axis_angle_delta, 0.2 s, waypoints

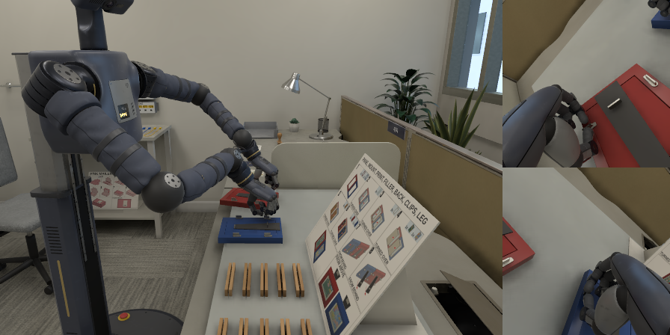R 518 60 54, 0 0 -100, 100 7 0, 0, tips 14 38 105, 19 54 106, 7 44 71, -10 40 63, -21 39 57. L 509 293 53, 0 -1 -100, -97 26 0, 2, tips 19 -33 106, 19 -57 107, 7 -45 64, -9 -41 57, -22 -41 52. Base. Camera 600 -990 541, -11 95 -29, 99 11 -1

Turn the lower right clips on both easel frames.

right position: 0.0 0.0 0.0; rotation: -0.34 0.20 0.92 0.2; gripper: 0.8; thumb: 0.5 -0.7 0.1; index: -0.1 1.0 0.1; middle: 0.0 0.0 0.3; ring: 0.0 0.0 0.2; little: 0.0 -0.1 0.2
left position: 0.0 0.0 0.7; rotation: -0.09 0.28 -0.96 0.1; gripper: 0.6; thumb: -0.1 0.2 0.0; index: 0.0 -0.4 0.0; middle: 0.0 0.2 0.7; ring: -0.1 0.1 0.4; little: 0.1 0.1 0.3
base: 0.0 0.0 0.0
